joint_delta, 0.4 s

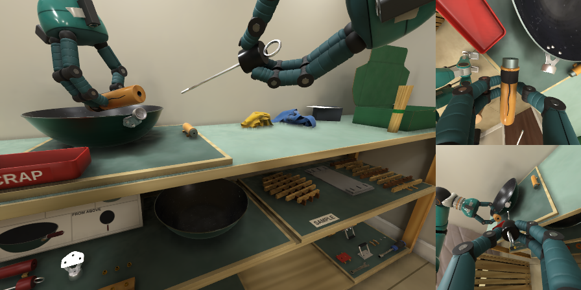R joints 149 56 -124 133 -48 -25 -63, 403 107 986, 18 93 -32, 56 -36 -74, 18, tips 0 -16 144, 12 19 146, -12 18 146. L joints 141 123 -105 131 -73 81 43, 369 367 931, 14 -16 -98, 98 15 11, 21, tips 0 20 146, 12 -18 145, -12 -18 145. Torso joints 375. Base. Camera 177 43 942, 85 44 -30, 46 -89 0

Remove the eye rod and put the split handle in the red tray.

R500500500500501500500485t500533481i500468483m500470485 L470530557536485610643485t500462478i500528486m500528486 B500500500
